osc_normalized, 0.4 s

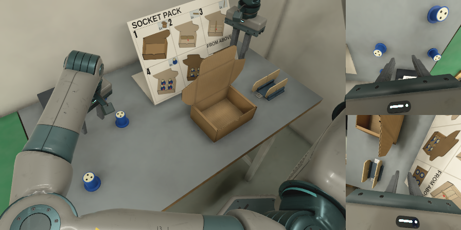R 514 -249 113, -1 0 -100, 100 1 -1, 30. L 670 302 81, 26 3 -97, -12 99 0, 61. Base. Camera 169 467 694, 43 -46 -78, -73 -69 0

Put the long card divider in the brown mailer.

[-0.011, 0.006, 0.007, 0.000, 0.000, 0.000, 0.53, -0.010, 0.008, 0.002, 0.000, 0.000, 0.000, 0.05, -0.321, 0.259, -0.281]
